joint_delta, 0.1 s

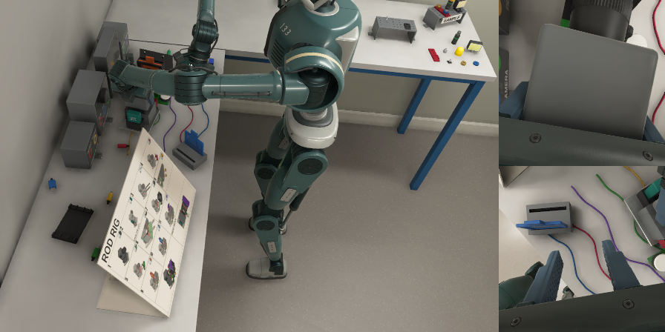R joints 103 14 -111 111 -101 50 41, 391 69 179, 20 36 -91, 88 -48 1, 47. L joints 91 13 -121 57 -41 55 105, 562 25 102, -8 -45 -89, -99 17 0, 82. Torso joints 495. Base. Camera 244 1196 1226, -5 -63 -77, -99 -5 10

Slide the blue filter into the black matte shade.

R474405506488422533672500 L487491498491498492498487 B500500500
